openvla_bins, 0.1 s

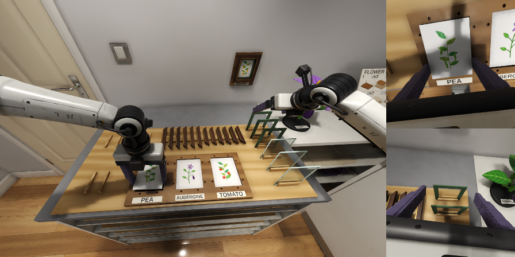R 338 -80 568, 2 5 100, 100 2 -2, 116. L -160 186 465, -4 79 62, 100 0 8, 99. Base. Head 3 43. Camera 501, 0 -73 -68

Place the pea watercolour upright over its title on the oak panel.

128 128 128 128 128 128 231 128 129 129 128 128 128 185 128 128 128 128 128
